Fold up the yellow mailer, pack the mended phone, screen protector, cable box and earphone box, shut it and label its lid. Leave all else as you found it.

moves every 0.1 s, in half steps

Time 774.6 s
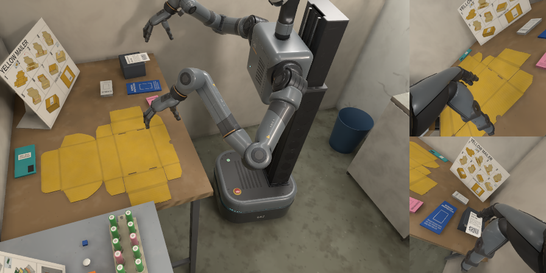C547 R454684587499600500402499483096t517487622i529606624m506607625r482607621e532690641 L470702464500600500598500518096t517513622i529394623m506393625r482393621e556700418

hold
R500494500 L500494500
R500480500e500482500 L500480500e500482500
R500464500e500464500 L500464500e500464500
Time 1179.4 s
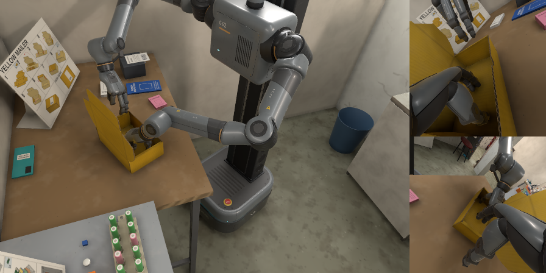C547 R419702487477597496566512426094t517492623i529601625m506604625r487540567e440619581 L446729449499600500592501461061t516494623i527416625m506416624r487460565e553666413

R462476531479496512500i501505499
R457476528479496512500m500501500
R454478523479496512500
R448484516478496514500
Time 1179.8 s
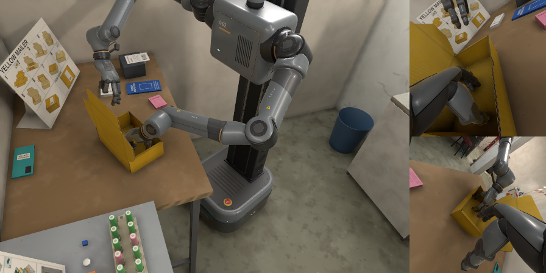C547 R411696493469593480567506426096t517488622i529606623m506607624r487540567e446615590 L446729449499600500592501461061t516494623i527416625m506416624r487460565e553666413

R444488509478496514500
R441492499479498512500
R440494490479498512500
R441498488478496514500
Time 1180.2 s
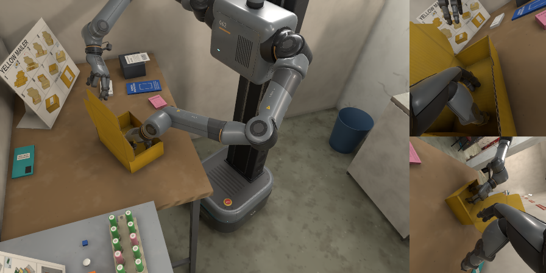C547 R400693494461586466568502427096t517488622i529606623m506607624r487540567e446616591 L446729449499600500592501461061t516494623i527416625m506416624r487460565e553666413

R441500488480496514500
R441498488478496514500
R441498486479496512500e487520483
R442498484486498510500e484520478
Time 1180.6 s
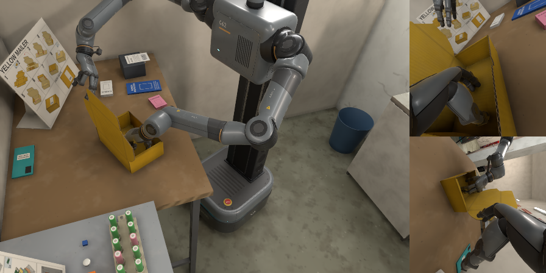C547 R386691491454573450571497430096t517488622i529606623m506607624r487540567e444621588 L446729449499600500592501461061t516494623i527416625m506416624r487460565e553665413

R446496478494500506500e483528475
R465498465497500501500e484528473
R484500454e484524473
R496502467
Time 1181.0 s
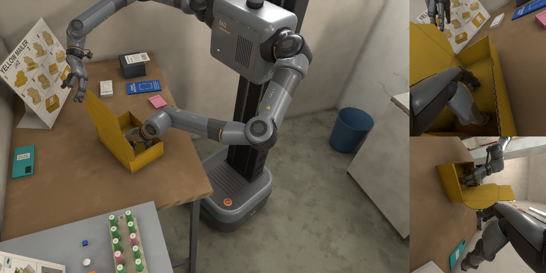C547 R379690485452570447571496430096t517488622i529606624m506607624r487540567e440626582 L446729449499600500592501461061t516494623i527416625m506416624r487460565e553666412

R498502487
hold
hold
hold
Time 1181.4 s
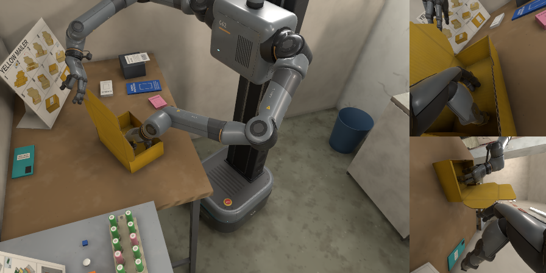C547 R378690482452570448571496430096t517488622i529606623m506607624r487540567e440627582 L446729449499600500592501461061t516494623i527416625m506416624r487460565e553666412

hold
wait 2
R506504487
R519504481
R532502494
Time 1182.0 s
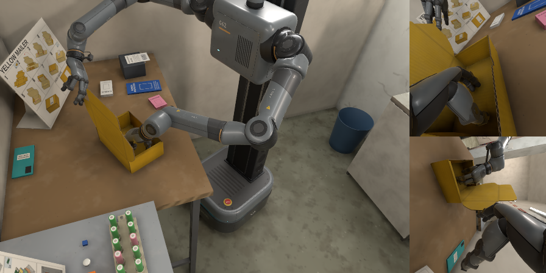C547 R381690481452570448571496430096t517488622i529606624m506607624r487540567e440626582 L446729449499600500592501461061t516494623i527416625m506416624r487460565e553666412

R538502513
R539502515i500502499
R535502508i500504498
R537502498i501506498
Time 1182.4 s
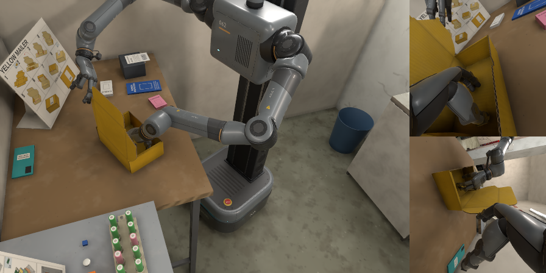C547 R388690484451570448571497430096t517488622i529601625m506607625r487540567e443623588 L446729449499600500592501461061t516494623i527416624m506417624r487460565e553666412

R542502493
R545504486i501510496
R539502484i501507497
R535502478i500502499
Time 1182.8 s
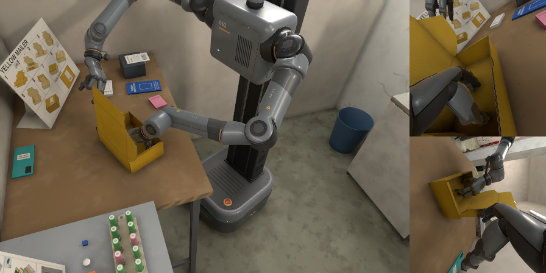C547 R396690483452570448571496430096t517488622i529607623m506605625r487540567e445620590 L446729449499600500592501461061t516494623i527416625m506417624r487460565e553666412

R531504472501500498500t499510502i500497501m500499499
R522506472501508490500t499512502i499491501m500494499e495492490
R514510471502516482500i499488501m500490500
R514522471501518479500t500506501i499489500m500495500
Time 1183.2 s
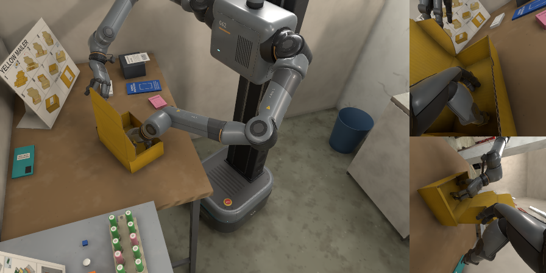C547 R403691478454574451566492425081t516498624i528596625m506595625r487540567e444619588 L446729449499600500592501461061t516494623i527416625m506416624r487460565e553666412

R517536470500520477500t500505500i500497500m500495500
R517542470498522476500t500502500m500500499
R515540469495524477500t500506500i500498500m500497499r500500499
R511534468493524477500t501513500i499493500m500495499r500500497
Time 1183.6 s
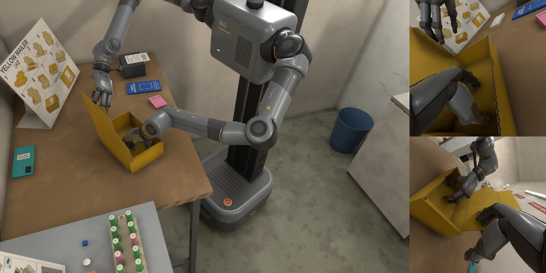C547 R407698472460580456551479416071t517503624i528592625m506588624r487540567e442621584 L446729449499600500592501462061t516494623i527416625m506416624r487460565e553666412

R507526467493524477500t501517500i499491500m500493500
R503522467491524478500t500496500i500500499m500505501r500500501
R499516466490524480500m500509501
R496516469489522482500i500504500m500511501
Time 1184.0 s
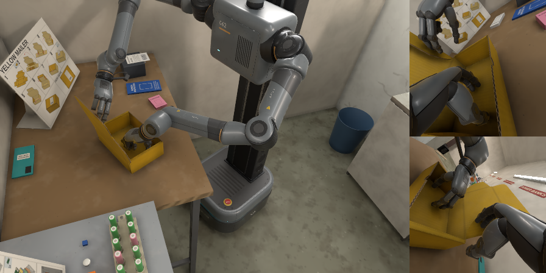C547 R409702466465583456533467412058t517510624i527587625m506584624r487540565e439621577 L446729449499600500592501462061t516494623i527416625m506416624r487460565e553666412

R491512470490520486500m500510500
R491514476492518487500
R492514480492512491500m500508501
R498506499500500500500m500506501
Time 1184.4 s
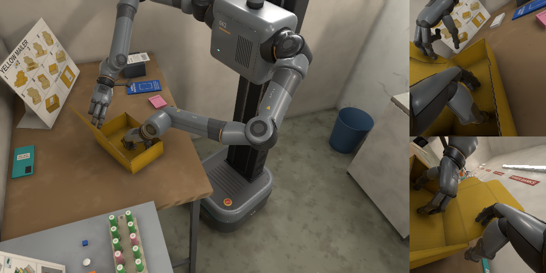C547 R408704461468583454516456411071t517503624i527590625m506592624r487540566e437623573 L446729448499600500592501462060t515492623i527416625m506416624r487460565e553666412

R507496517509488510500
R505490523512482515500m500503501
R500490519512480515500m500502500
R498492518512480515500m500501500
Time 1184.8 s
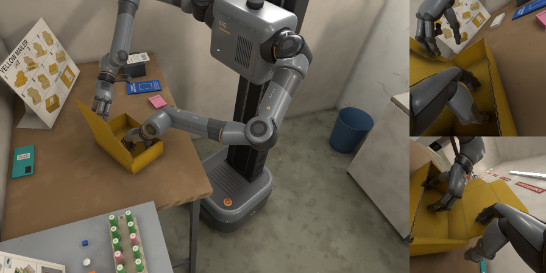C547 R410703465466583456529465411072t517503624i527590625m506594625r487540566e439620577 L446729448499600500592501462060t515492623i527416625m506416624r487460565e553666412

R497490516511480517500m500499500
R494492517509480518500m500499500
R492492518508480520500e509504522
R489492520508480520500m500499500
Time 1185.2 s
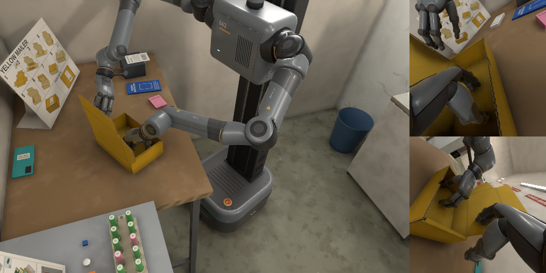C547 R409701469462581456544475414071t517503624i527590625m506592625r487540566e441620582 L446729448499600500592501461060t515492623i527416625m506416624r487460565e553666413

R490488518507478522500m500499500
R484490522506474525500m500499499
R475486523502472530500m500499499
R470488521502476526500
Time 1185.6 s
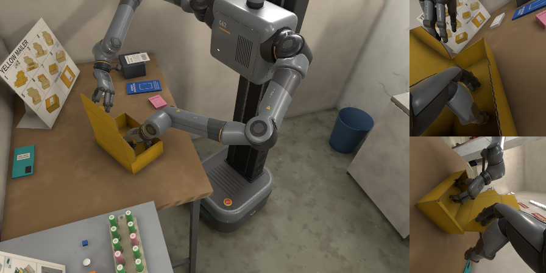C547 R406697475454574451565491425070t517503624i527590625m506590624r487540566e443622586 L446729449499600500592501461060t515492623i527416625m506416624r487460565e553665413

R469492517501482517500
R478496507499492508500
R491500501499498502500
R496502499
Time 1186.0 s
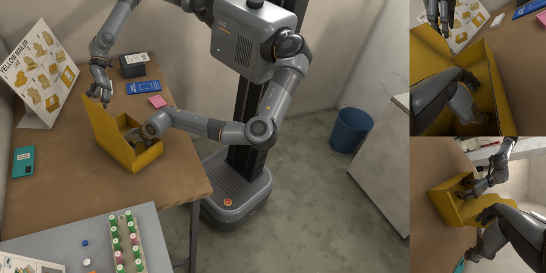C547 R402695477452570447571496430070t517503624i527590625m506590624r487540566e444623588 L446729449499600500592501461060t515492623i527416625m506416624r487460565e553665413

hold
hold
R535510514512510483500t500501500i500498500m500497501 L506482500
R575520528522522467500t500503500i500496500m500495501 L508438501t501499501i500499500m500499500r500500501
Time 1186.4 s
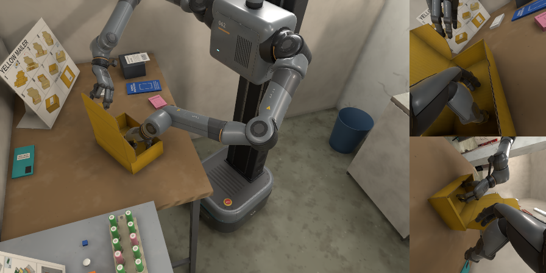C547 R407697479456577454567495426068t517504624i527589625m506589625r487540566e444621589 L446726449499600500592501461059t517491623i527415625m506415624r487460565e553665412

R594522521526526462500i500496500m500496500 L509402499t500505500i501495500m500495500e514460471
R598520504526524462500t500503500 L520400498t500513500i501488500m500487500e517452468
R584522469524524462500t500503500 L538420481491504508500t500517499i501486500m500482500
R564526435524526462500t500504500i500498500m500497500e462518437 L557446462481510513500t500516498i501487499m500483500
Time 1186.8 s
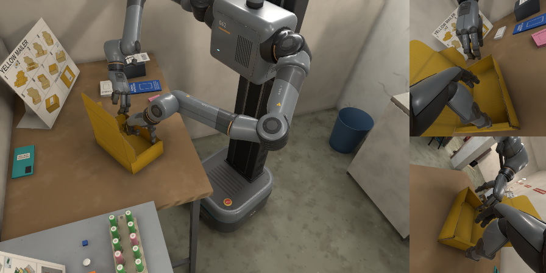C547 R425701480471592474553492415062t517507624i527585625m506585625r487540566e444617587 L451708447495600498592503460083t517503623i528404625m506403625r487460566e559657405

R545534416526526462500t500502500i500499500m500499500 L572466449475514517500m500490500
R532542412525524464500t500504500i500498500m500498500 L581474443473516518500t500505499i500496500
R521564438519522468500t500500499i500501500m500501500 L583474442470516519500i500497500
R511586468515518475500t500499500i500501500 L581474443468516521500i500497500
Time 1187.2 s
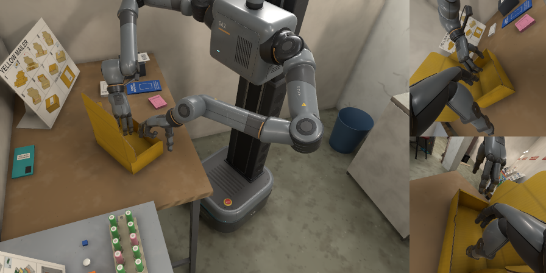C547 R433712463494600494535497406057t517510624i527584625m506584625r487540566e435626567 L467701434480596479586507450096t516513622i529395624m506393625r487460566e580650399

R503594492509510486500 L571474435468518521500
R500584500t500499500 L554474423468518521500
R497564501e500532481 L521478406468516521500
R500544500e500516487 L496484395468516521500
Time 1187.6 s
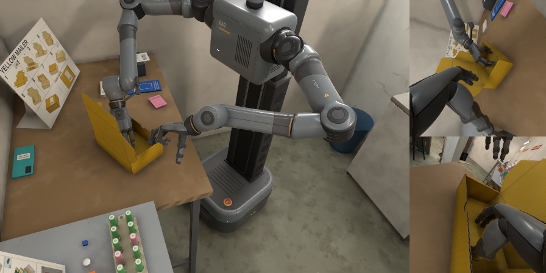C547 R434729461500600498531498405062t518506623i527585625m506585625r487540566e434635560 L477694414459581458577506436096t516513622i529394623m506393625r487460566e599640400

R499530504 L480486390473514518500
R497530508 L473488394478510514500
Rt499504501 L453490414487506508500
Rt499505501 L438496441495502503500
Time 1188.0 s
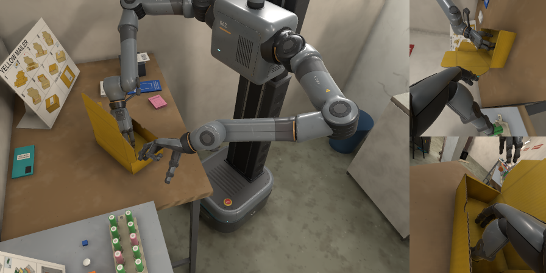C547 R434729461499600499531499405063t518505623i527585625m506584624r487540566e434635559 L470690394449571451572504430096t516513622i529394623m506393625r487460566e598635399

Rm500501501 L443498476
Rt498506501 L461502508
Rt499505500i500499500m500499500 L491502533
Rt499508500i500497500m500497500r500500498 L514500545
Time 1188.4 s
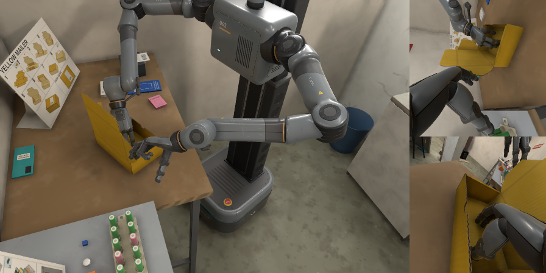C547 R434729461499600499531499405063t518506624i527585625m506585624r487540566e434635559 L465690397449571451572504430096t516513622i529394623m506393625r487460566e592637398

Rt500512500i500495500m500495500r500500497 L515500543
Rt500512500 L505502535
R497530508t500511500m500497500r500500497 L496502537i500499500
Rt499510500i500496500m500499500r500500497 L490502543
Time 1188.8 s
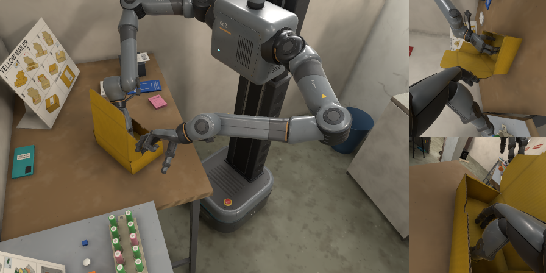C547 R434729461499600499531499405061t518505624i527585625m506582624r487540563e434635559 L468690404449571451572504431096t516513622i529399625m506395625r487460566e595641399

Rt499508500i500497500r500500497 L482502547i501493498
Rt499507500i500498500m500501500r500500497 L476500547i501491497m500497499
R499530510t499506500i500499500r500501499 L471502541i501492497
Rm500502500 L469504536t500491502i500501500m500500499
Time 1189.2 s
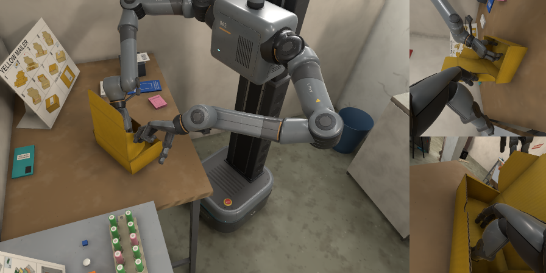C547 R434729461499600499530499405062t518506623i527585625m506583624r487541560e434635559 L464689414449571451572504431096t516513622i529393623m506395625r487460566e592646399

R499530508t499504500i500499500r500500502 L472508526509494499500t500486502i499510502m500506500e472524503
Rr500500503 L476514521518484498500t500490501i499512501m500511499e477530507
L474526521522480499500t500495500i499509499m500511500e477546513
Rr500500502 L470538519521480501500t500496500m500504500e475558519
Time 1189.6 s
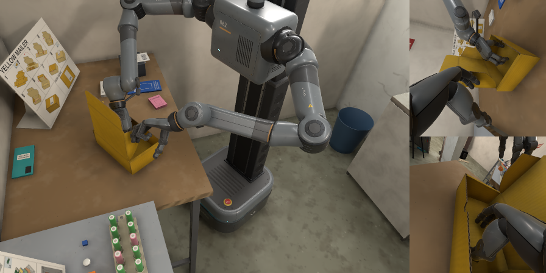C547 R434729461499600499530499405062t518506623i527585624m506583624r487541562e434635559 L461692418453576454578511439076t517501624i528408626m506407624r487460566e586653401

Rr500500502 L468542519522478503500t500496500i500495499m500501500
Ri500499500 L465540516523476506500t500487501i500500501m500505500r500500499
Rt499503501r500500502 L464536513523476506500t501483500i500505501m500507499r500500497
Rm500502501 L463528511523476508500t501487500
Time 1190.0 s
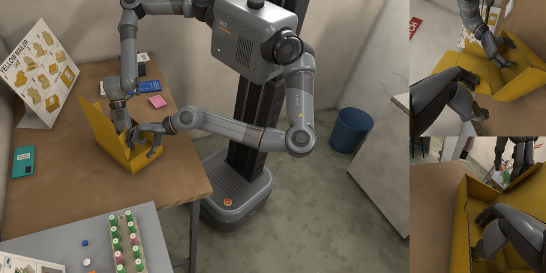C547 R434729461499600499530499405062t518506623i527585624m506583624r487541565e434635559 L454700422458582461587526458055t517486624i527410626m506418624r487459564e582667407

L462522506522476510500t500508499i500502499m500493500r500500502
L461518502520476511500m500489501
L463516498517478512500m500488501
R499530508t499504500m500501500 L465514497515480511500m500491500
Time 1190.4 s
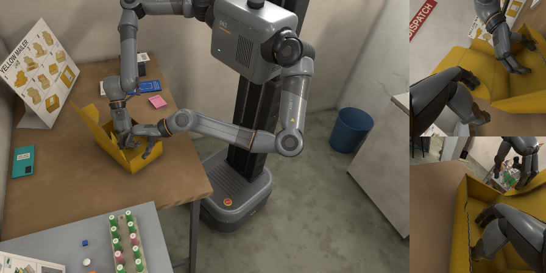C547 R434729461499600499530500405062t518506623i527585624m506583624r487541565e434635559 L449703423457583466590537477067t517495623i527411625m506413624r487460567e578680417

L468514493513484511500m500491500
Rr500500499 L473514491509486510500m500491500
L481512494505492504500
hold
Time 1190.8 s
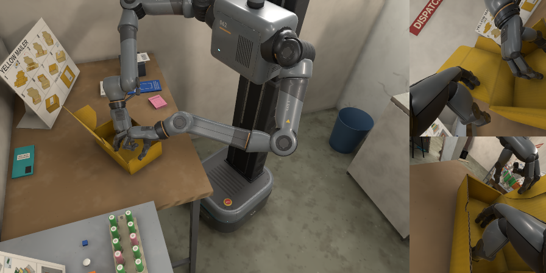C547 R433729461499600499530499405062t518506623i527585624m506584624r487541565e434635559 L445704422454583467589544489070t517496623i527410624m506410624r487459567e576686424

Lm500493501
Rt499503500r500500501
Rm500501501
L503500503496508494500m500493501
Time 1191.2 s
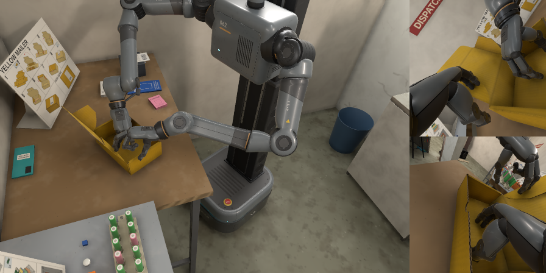C547 R433729461499600499530499405062t518506623i527585624m506584624r487541565e434635559 L445704422454583467589545489070t517496623i527410624m506410624r487459567e576686424

L517494512491514489500
L520494509487518487500
Rt499503501 L516494503486520487500m500497500
L513494500486520487500m500498500
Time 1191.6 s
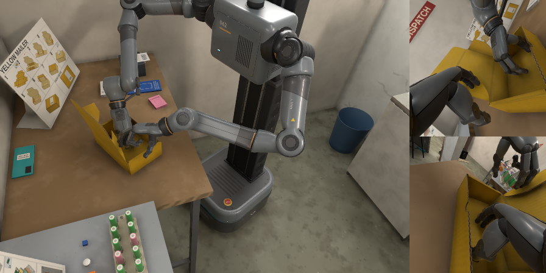C547 R434729461499600499530499405062t517506623i527585624m506583624r487541565e434635559 L450702424457583465589535472072t517497623i527410624m506406625r487459567e579679416

L513494498485520489500m500499500
L516494495482520490500m500501500
L517492493480522489500
L515492492480522489500m500502499
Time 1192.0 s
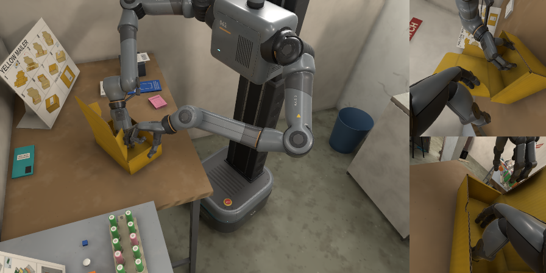C547 R434729461499600499530499405061t518506623i527585624m506583624r487541565e434635559 L455699424457581460586523454071t517497623i527410624m506407625r487459567e581669409

L516492491480520491500m500502499
L518488485475524494500
L518484477470530494500m500501500
L517488468474526495500m500501500
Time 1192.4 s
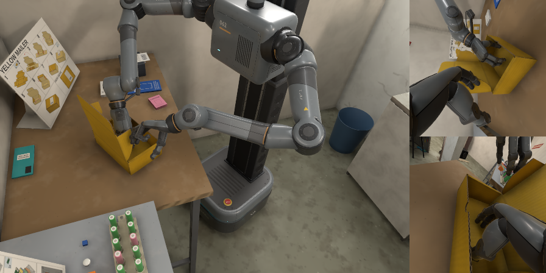C547 R434729461499600499530499405061t518506623i527585624m506583624r487541565e434635559 L459696420451573453576508435070t517497623i527410624m506409624r487459567e584657402

L514492465484516499500
L506496477492508499500
hold
hold
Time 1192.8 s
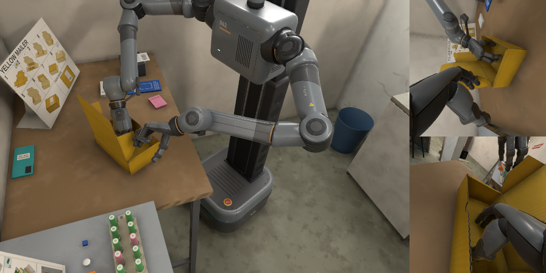C547 R434729461499600499530499405061t518506623i527585624m506583624r487541565e434635559 L461694416449571451572504431070t517497623i527410624m506409624r487459567e587651400

hold
hold
hold
L492506497
L491506497
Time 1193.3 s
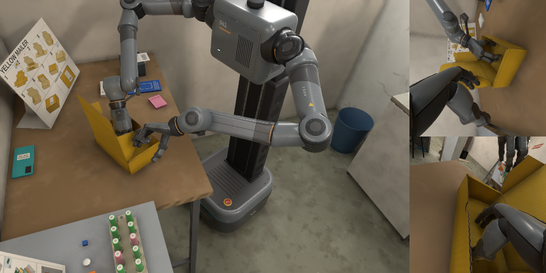C547 R434729461499600499530499405061t518506623i527585624m506583624r487541565e434635559 L461695416449571451572504431070t517497623i527410624m506409624r487459567e587651400

hold
L494504498
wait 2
R501476509 L521504494t500495500i500505500m500504500
R502424513t499502500i500501500m500503500r500499501 L547502491m500505500
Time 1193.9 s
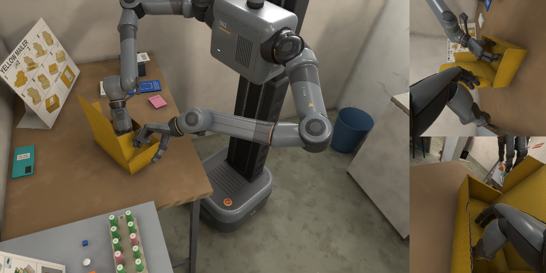C547 R434729462499600500531500405061t517507623i527585624m506584624r487541565e434634560 L461695416449571451572504431070t517496623i527411624m506410624r487459567e589651400

R500384523t500494500i501506500m500507500 L558498490508496496500t500497500i500501500m500501500
R500386549498502499500t500486500i501511500m500514500 L558494490516490491500t500493500i500503500m500503500r500500499
R484410571498512499500t500486500i501513500m500513500 L553492488519484487500t500499500i500501500m500502500r500501500
R461440584499524497500 L547494486522482486500
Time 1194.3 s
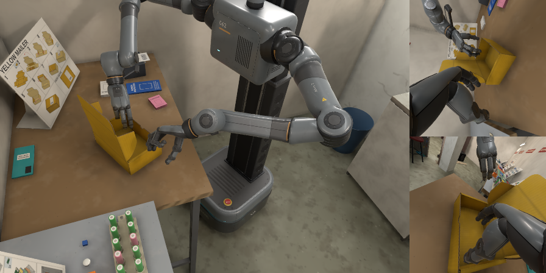C547 R433705471499600498527498404084t517496624i528596625m506597625r487540566e438621575 L475694413456578455577506436058t517489623i527416624m506414624r487460567e599643400

R441462586501538498500 L546496484524482485500
R431474578501548498500 L546492482524484485500
R427476572500552500500 L549490481524484485500r500499500
R422476568502554501500 L549492479522484484500
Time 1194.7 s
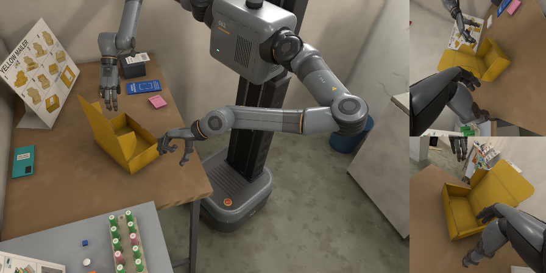C547 R420699487500600497498497400090t516493623i528600624m506600625r487540566e447614590 L484693410469588464584508446059t517491623i527416624m506415624r487460567e606632401

R418474561502554501500 L547492480522484486500
R412472548500554500500 L545494479522482486500
R406474515500554500500 L545492479524482485500
R406480479500554500500e473510468 L547492480524484485500
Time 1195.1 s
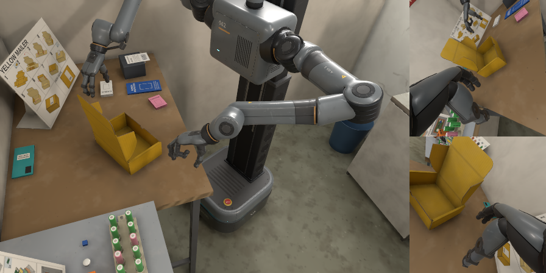C547 R399692498499600498454498411090t516493623i528600625m506600625r487540566e450611594 L496692406484596478592506460060t517491623i527416624m506415624r487459567e612622404

R409488450502554501500e457526447 L548494478524484485500
R412492434501554503500e451534433 L548496478524482485500
R418498430501554503500e452538423 L548494478522482484500
R419496426499554502500e455540409 L544492481522484486500
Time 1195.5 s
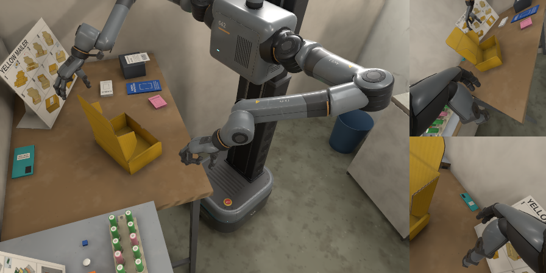C547 R380690486499600499422498437090t516493623i528600625m506600625r487540566e440618580 L507690402496600494596502473060t517491623i527416624m506415624r487459567e616615407

R423498423499554502500e460536394 L527496488513490492500
R426500418501550503500 L510500497
R425500409501532503500
R427502410
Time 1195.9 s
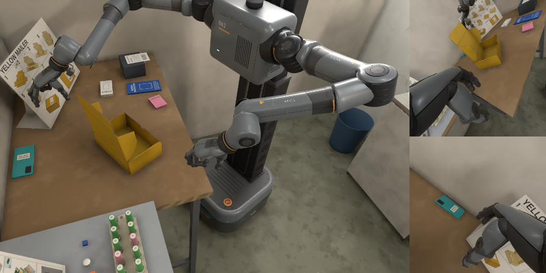C547 R365689472499600499406498465090t517493623i528600625m506600625r487540566e433626555 L511690401500600500597500478060t517491623i527416624m506415624r487459567e618613409

R456500443
R488500479
hold
R502498501
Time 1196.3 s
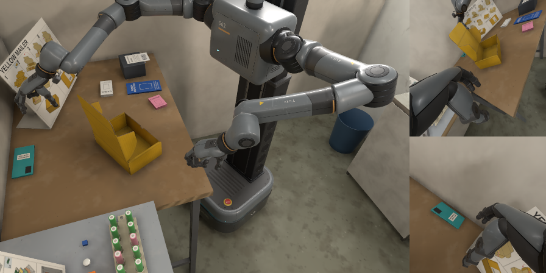C547 R357689462498600500405498467090t517493623i528600625m506600625r487540566e433628545 L511690400500600500597500478060t517491623i527416624m506415624r487459567e617613409

hold
hold
L501500498
R503498499 L504498499
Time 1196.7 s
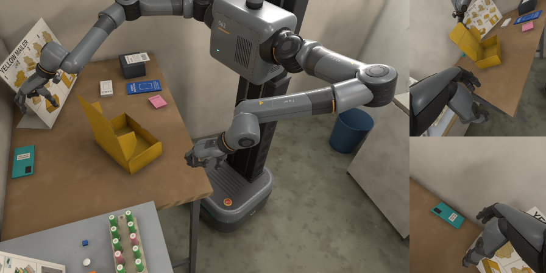C547 R357689462498600499406498467090t517493623i528600625m506600625r487540566e433629545 L511690401500600500597500477060t517491623i527416624m506415624r487459567e617613409

hold
hold
hold
hold
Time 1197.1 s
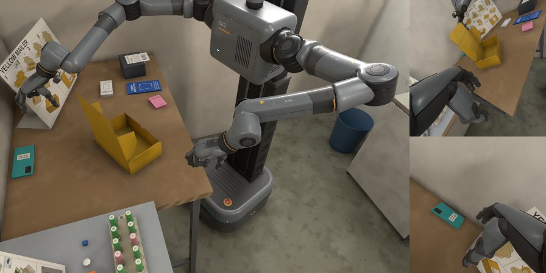C547 R357689462498600499406498467090t517493623i528600625m506600625r487540566e433628545 L512690401500600500597500477060t517491623i527416624m506415624r487459567e618613409

hold
R499500504500502500500 B500500501
R498500506 L502500501 B500500502
R500500506 L504500499 B500500504
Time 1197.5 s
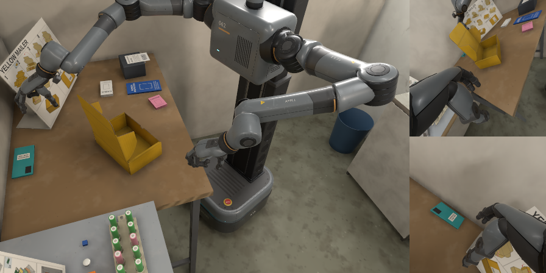C547 R357689462498600499405498468090t517493623i528600625m506600625r487540566e433628545 L512690400500600500597500478060t517491623i527416624m506415624r487459567e618613409

R500500506 L507500498 B501500506
R499500508 L507500498500498500500 B501500507
R498500512500502500500 L507500498 B501500508
R496500518 L507500498 B501500510
